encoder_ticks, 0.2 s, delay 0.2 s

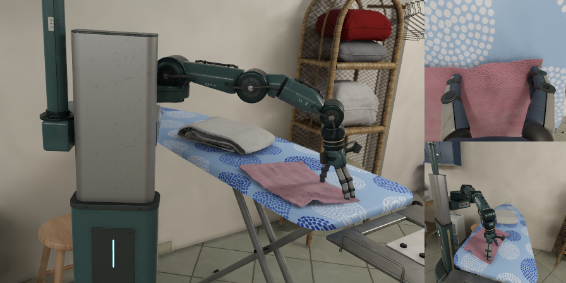R joints 75 32 85 27 8 58 51, -23 -624 917, 6 -20 -98, -95 -32 1, 106, tips 0 -63 122, 10 62 123, -10 60 124. Torso joints 789. Camera -1167 -163 1385, 95 -8 -29, -6 -100 6
2896,2414,3014,2358,2136,2705,2626,106,0,-63,122,10,62,123,-10,60,124,789

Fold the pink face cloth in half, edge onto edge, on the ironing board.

2888,2427,2978,2371,2131,2737,2628,106,0,-62,123,10,63,123,-10,63,123,789
